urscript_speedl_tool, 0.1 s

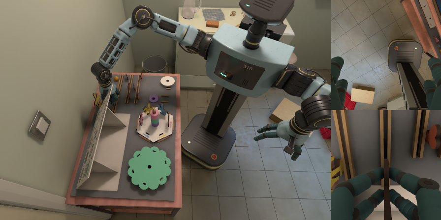R -303 849 615, 0 100 0, 100 0 -4, 0, tips 19 -7 130, 19 8 130, -19 8 131, -19 -8 131. L 401 629 256, 0 100 0, -83 0 55, 112, tips 19 66 131, 19 -66 131, -19 -66 131, -19 66 131. Base. Camera 936, 0 84 54, 100 0 0

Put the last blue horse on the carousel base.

speedl(in_tool([-0.010, 0.011, -0.261, 0.00, 0.00, 0.00]), a=5) # right
rq_move(254) # right
set_thumb([0.000, 0.000, 0.000]) # right
set_index([0.000, 0.000, 0.000]) # right
set_middle([0.000, 0.000, 0.000]) # right
set_ring([0.000, 0.000, 0.000]) # right
speedl(in_tool([0.000, 0.000, 0.000, 0.00, 0.00, 0.00]), a=5) # left
rq_move(0) # left
set_thumb([0.000, 0.000, 0.000]) # left
set_index([0.000, 0.000, 0.000]) # left
set_middle([0.000, 0.000, 0.000]) # left
set_ring([0.000, 0.000, 0.000]) # left
set_base([0.000, 0.000, 0.00])
